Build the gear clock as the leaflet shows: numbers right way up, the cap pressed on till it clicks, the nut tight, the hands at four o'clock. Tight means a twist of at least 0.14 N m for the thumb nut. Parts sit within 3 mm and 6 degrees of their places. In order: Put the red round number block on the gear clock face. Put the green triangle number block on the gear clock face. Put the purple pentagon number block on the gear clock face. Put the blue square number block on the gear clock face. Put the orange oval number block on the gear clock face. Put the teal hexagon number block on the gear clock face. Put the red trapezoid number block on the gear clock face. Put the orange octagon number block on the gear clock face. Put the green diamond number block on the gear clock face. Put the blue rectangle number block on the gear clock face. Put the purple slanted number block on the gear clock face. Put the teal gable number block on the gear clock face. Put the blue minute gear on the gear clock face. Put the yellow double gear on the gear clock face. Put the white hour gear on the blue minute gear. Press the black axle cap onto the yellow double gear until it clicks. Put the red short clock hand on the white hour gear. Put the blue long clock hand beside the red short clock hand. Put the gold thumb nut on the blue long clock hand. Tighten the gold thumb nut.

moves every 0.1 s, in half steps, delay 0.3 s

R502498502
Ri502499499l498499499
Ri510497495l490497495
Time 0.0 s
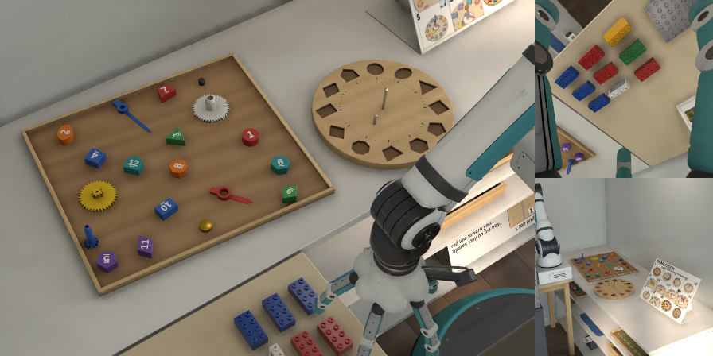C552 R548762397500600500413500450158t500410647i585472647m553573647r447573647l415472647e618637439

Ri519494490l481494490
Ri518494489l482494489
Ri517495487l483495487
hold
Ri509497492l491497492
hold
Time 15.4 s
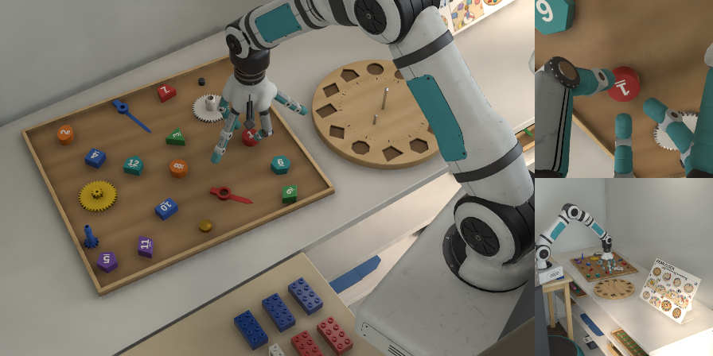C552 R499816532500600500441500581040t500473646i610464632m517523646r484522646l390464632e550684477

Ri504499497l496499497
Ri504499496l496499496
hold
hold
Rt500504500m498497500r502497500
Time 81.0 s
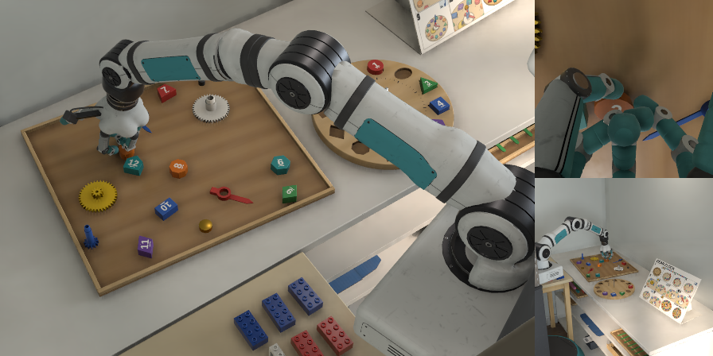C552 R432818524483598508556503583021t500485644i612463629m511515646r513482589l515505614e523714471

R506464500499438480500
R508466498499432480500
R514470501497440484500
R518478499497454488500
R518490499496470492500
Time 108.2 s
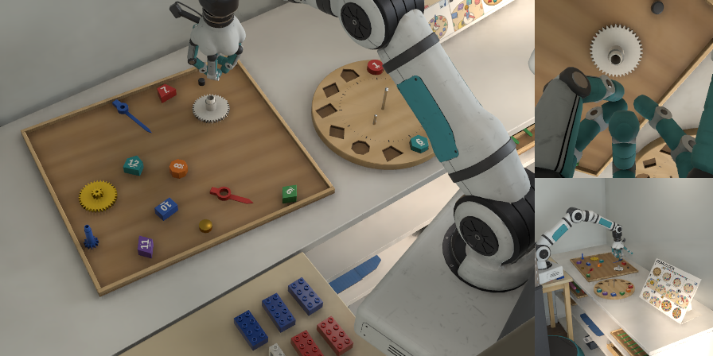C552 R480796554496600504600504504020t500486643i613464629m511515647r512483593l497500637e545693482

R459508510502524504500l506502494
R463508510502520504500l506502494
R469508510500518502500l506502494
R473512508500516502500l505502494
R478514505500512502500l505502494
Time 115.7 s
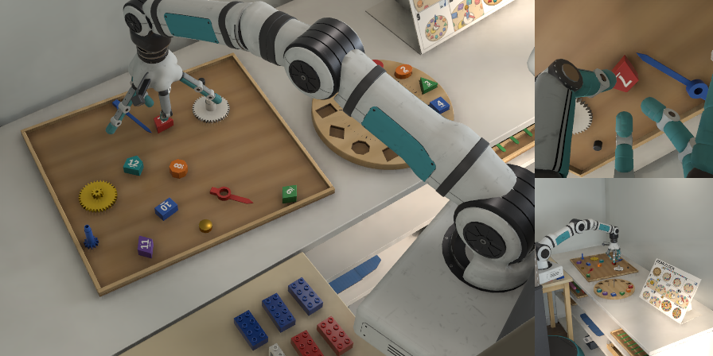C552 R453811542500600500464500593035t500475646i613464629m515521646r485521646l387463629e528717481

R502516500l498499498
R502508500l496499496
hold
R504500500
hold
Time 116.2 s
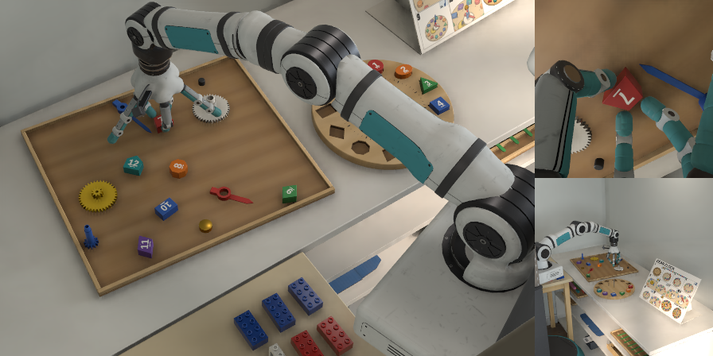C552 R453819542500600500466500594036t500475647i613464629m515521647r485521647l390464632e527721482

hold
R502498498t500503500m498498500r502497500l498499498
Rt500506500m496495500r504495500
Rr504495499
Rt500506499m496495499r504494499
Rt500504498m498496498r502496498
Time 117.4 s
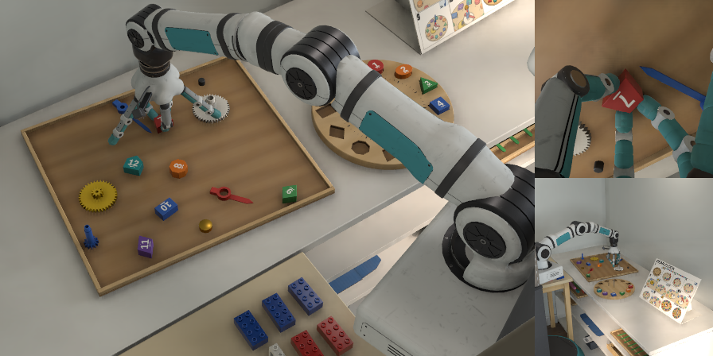C552 R453819542500600500466500594025t500480647i610465632m512517647r489516647l394465635e527721482

R547440493
R579452487500502500500
R601472484
R613490481500502500500
R621498479
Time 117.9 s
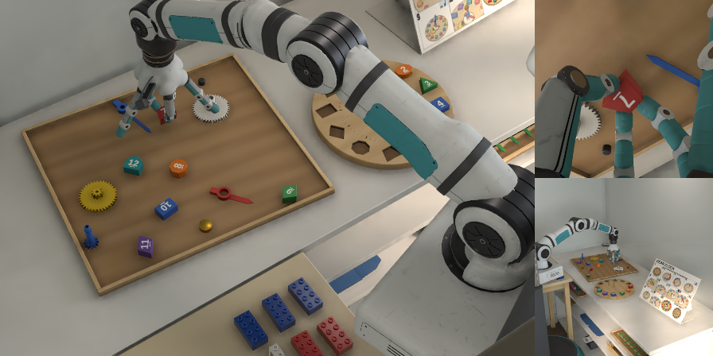C552 R460809541500600500466500594024t500480647i601467639m512517647r488516647l404469643e534704479

R624498477498504498500
R626498477498504498500
R626498477
R624498477500502500500
R624498477500504500500
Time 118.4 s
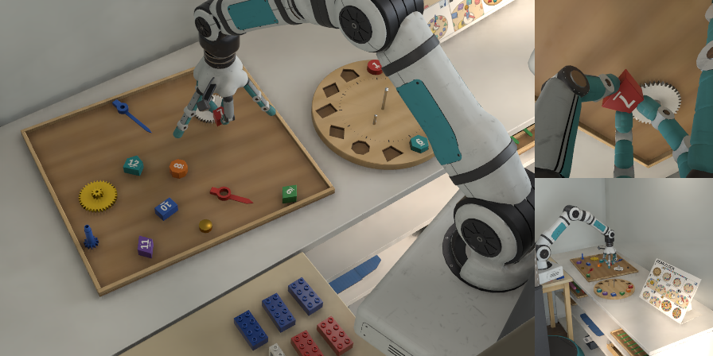C552 R495807535500600500469500595024t500480647i601468640m512517647r488516647l405469643e550682475

R624498477500504498500
R624498477
R623500479498502498500
R625500479498504498500
R626498477
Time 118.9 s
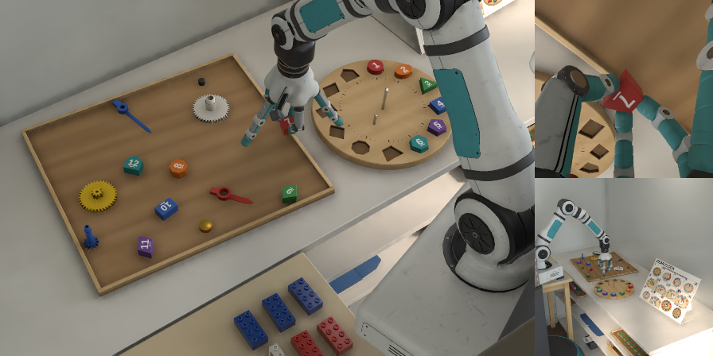C552 R529807529499600501471499596024t500480647i601468640m512517647r488516647l405469643e567670470

R622498477500502500500
R611504480
R597514484500502498500
R567528488
R534536494
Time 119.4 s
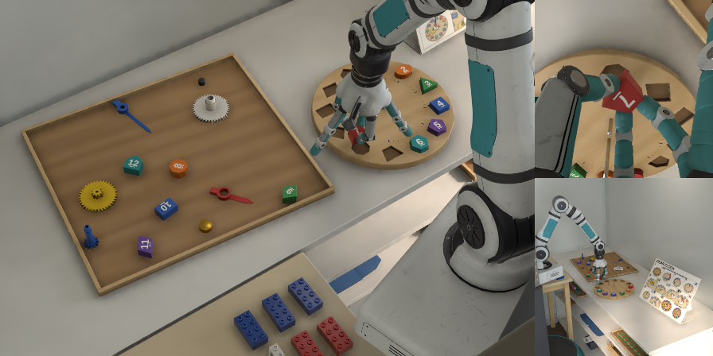C552 R559807523499600500474500596024t500480647i601468640m512517647r488516647l405469643e582663465

R512526499
R502510498
hold
hold
hold
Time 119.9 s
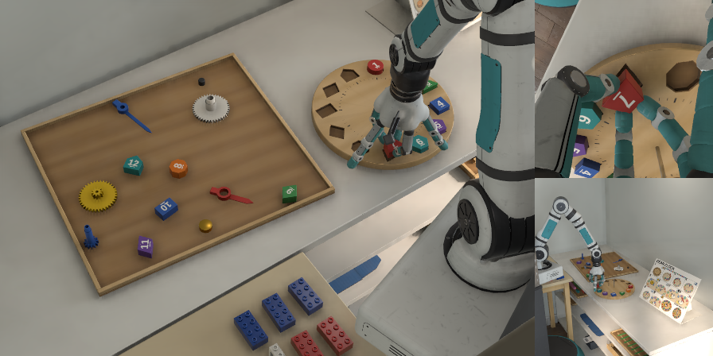C552 R572814521500600500474500597024t500480647i601468640m512517647r488516647l405469643e584665469

hold
hold
R500500500
hold
hold
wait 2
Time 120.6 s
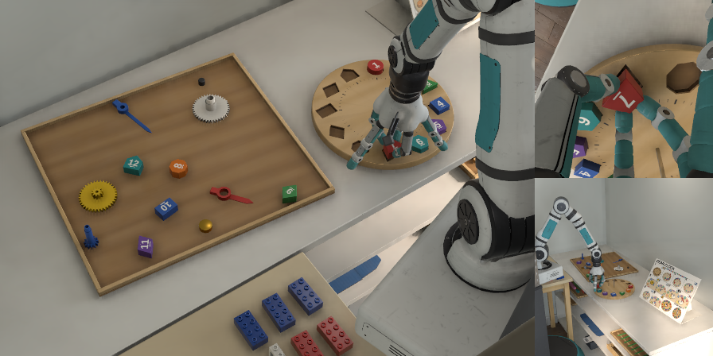C552 R572814521500600500474500597024t500480647i601468640m512517647r488516647l405469643e584665469

R500500500502500498500
R502504500504500498500
R502508498i499500501m493488493r508491494l496499497
R502510498
R500510498
R500510500
hold
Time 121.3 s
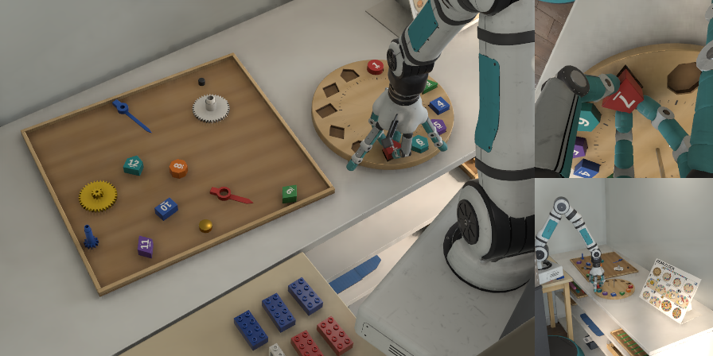C552 R572816521501600502474498597024t500480647i600468640m512517647r489516647l405469643e584666470

hold
hold
Rt500508496m495494496r504495497l497499498
Rt500501500i501500500m500499500r500499500l499500500
Rt500499500m501500500r500501500
Rm501500500
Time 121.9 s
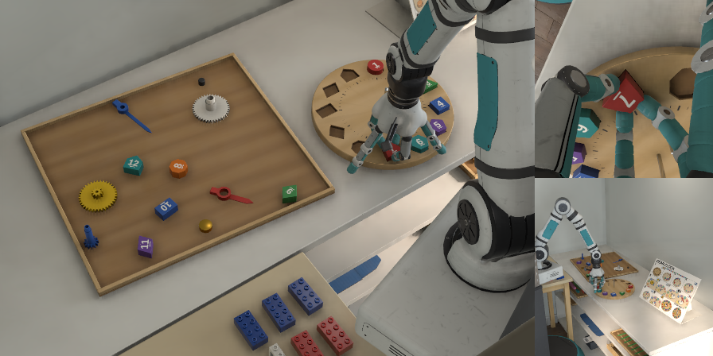C552 R572817521501600502474498597024t500480646i598468641m513517647r489516647l405470643e583666471

Rt500499500m501500500r500501500
Rt500499500i499500501m501501500l501500500
Rt500495500i502499499m503504500r497504500l497499498
Rt500493499i508497494m503505499r496504499l489496493
Rt500493500i507498495l488496492
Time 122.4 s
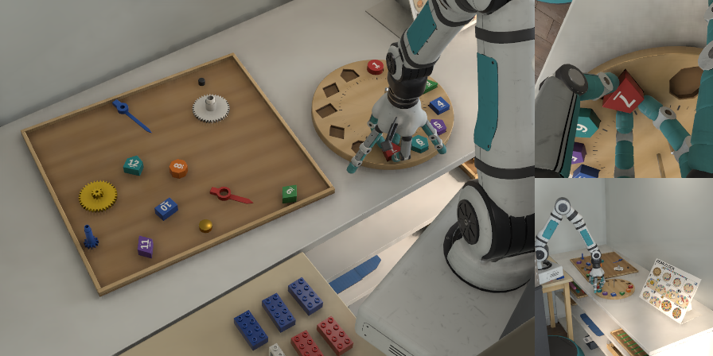C552 R572817522501600502474498597028t500478647i599468641m514518647r488518647l405470643e583666471

Rt500495500i510497492
R500488498m500500501l495498496
R498466498t500498501i506498494l494498495
R478450497500498500500t500501500m499499500l495498495
R442452493500496500500t500503500i503499497l496498496
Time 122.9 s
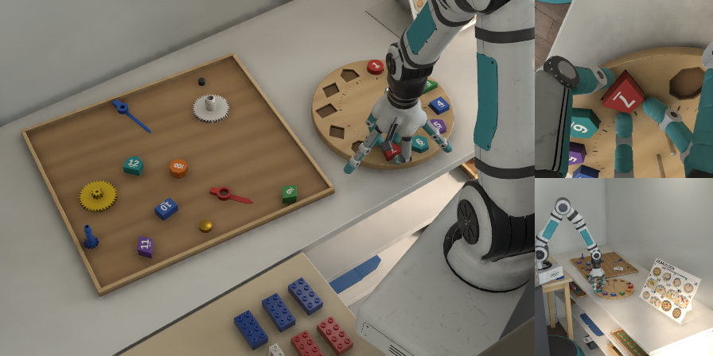C552 R571817521501600502474499597041t500471646i609465633m517523646r484522646l394466635e584666471

R410464491500494500500i502499498l496499496
R390478490498492500500l496499496
R380488489498492502500i504499496
R376494489500492502500l497499497
R376498489500492502500l498499498
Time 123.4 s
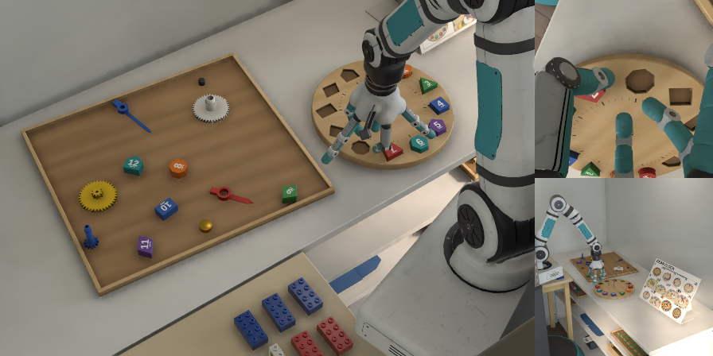C552 R550806519501600502469499595038t500473646i609464633m516522646r484522646l390464632e578663462

R376500489498492502500
R378498489498490502500l496499496
R378498489500490502500
R376498489500490502500
R376498489498490502500
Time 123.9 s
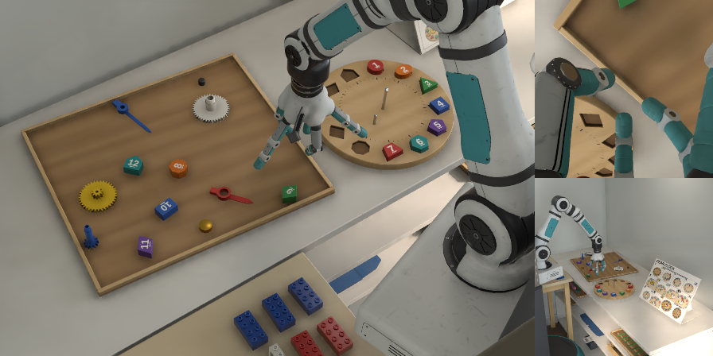C552 R519806516501600501462500593038t500473646i610465632m516522646r484522646l390464632e563668463

R378498489498492502500
R378498489500492502500
R382500489500492504500
R392502490500494504500
R412506493500496502500
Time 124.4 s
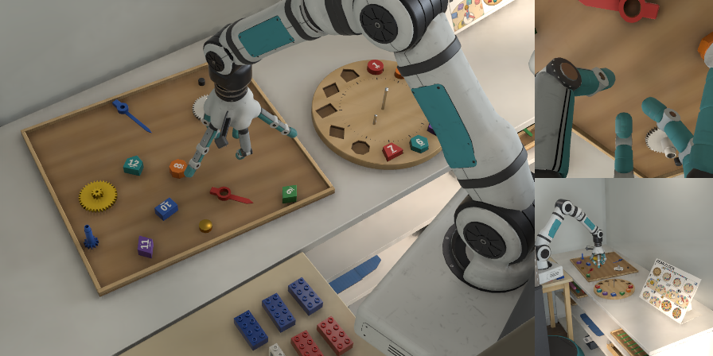C552 R484805513501600500455500589038t500473646i610465632m516522646r484522646l390465632e546678465

R442514495500496502500
R470516498
R488508499
hold
hold
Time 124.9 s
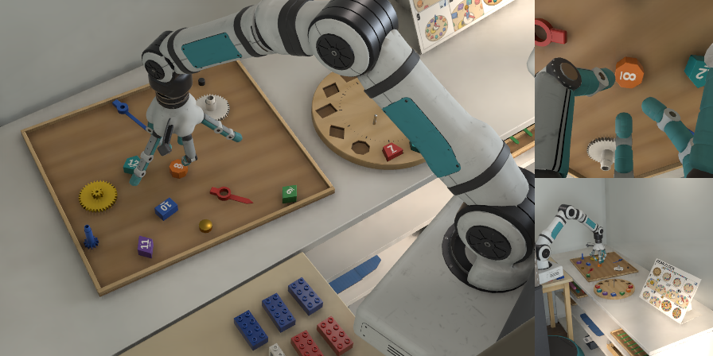C552 R463809511501600500451500587038t500473646i610465632m516522646r484522646l390465632e535689465

hold
hold
hold
R504496500
R506496500
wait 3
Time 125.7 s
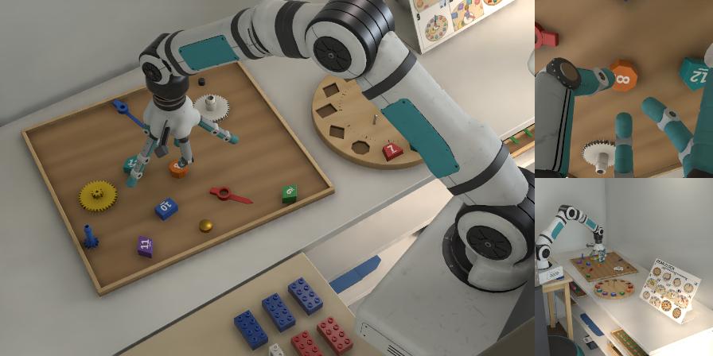C552 R463809511500600500451500587038t500473646i610465632m516522646r484522646l390465632e535689465

R502508500t500499500m501501500
R502518500
R502526500
R502530500
R504530500
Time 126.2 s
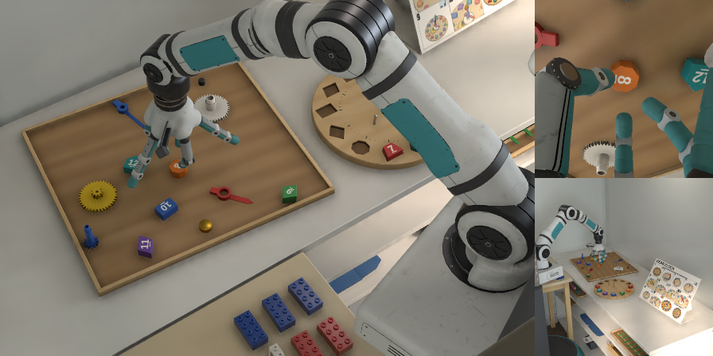C552 R463811511500600500451500587039t500472646i610465632m516522646r484522646l390465632e534690466

R504526500
R502518500
R502510500
R502504500
hold
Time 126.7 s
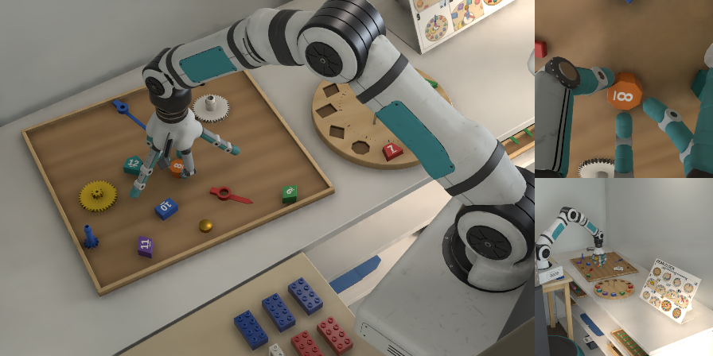C552 R463819511500600500451500587040t500472646i610465632m517523646r484522646l390465632e532694467

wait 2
Rt500503500i503499497m498497500r501498500l497499497
Rt500504500m497496500r502497500
Rt500504500
Rt500504500m497496500r503497500
Rt500499500m500499500r503497500
